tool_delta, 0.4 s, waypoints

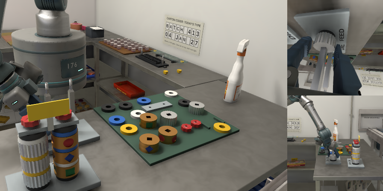R -259 413 704, 56 80 21, -24 -9 97, 64. Camera 477, 3 41 91, 100 -7 0

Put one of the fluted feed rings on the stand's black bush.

R495503494500500500510
